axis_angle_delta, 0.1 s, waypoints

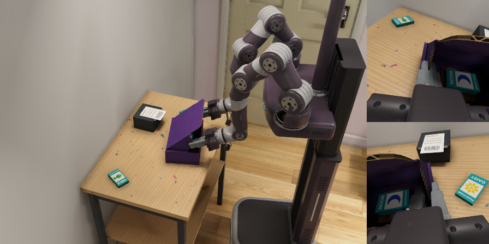R 445 -112 114, 90 -1 -43, -2 -100 -1, 16. L 445 102 118, 91 1 -41, 2 -100 1, 2. Base. Camera 318 1453 1403, 9 -76 -65, -99 -11 -1

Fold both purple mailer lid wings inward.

right position: -1.7 -0.3 0.9; rotation: -0.07 0.98 -0.21 0.5
left position: -0.1 0.0 0.0; rotation: -0.10 0.88 -0.47 0.3; gripper: 0.0
base: 0.0 0.0 0.0
